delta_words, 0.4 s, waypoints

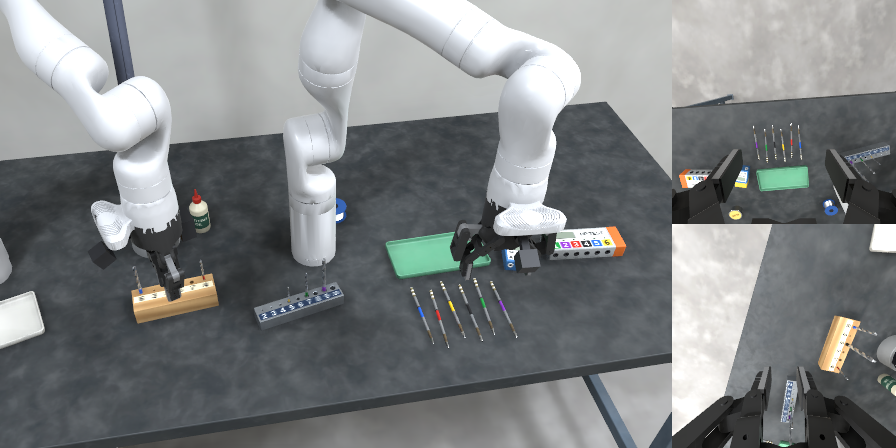R -255 791 712, 0 100 0, -51 0 86, 29. L 245 742 695, 0 100 0, -99 0 -10, 85. Camera 1025, 0 69 73, 100 -1 0

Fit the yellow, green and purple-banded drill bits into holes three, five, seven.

R right 30 down 5 away 23 cw 29 L left 17 away 44 tipaway 0
